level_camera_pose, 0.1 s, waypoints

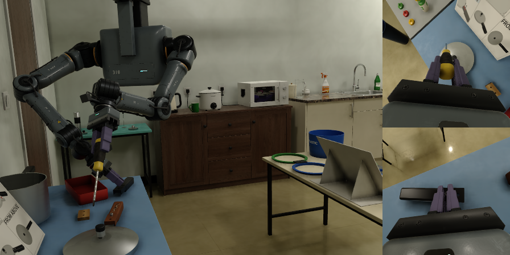R -321 461 1378, 71 71 3, 4 0 -100, 10. L -279 226 985, -1 79 -62, -82 35 46, 29. Base. Camera 513, -1 17 98, 100 4 0
R420615595571571503504500400010 L430556496499579438418535546029 B500500500

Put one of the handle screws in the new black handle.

R420615595570571503504500400020 L430556496499580440419535547000
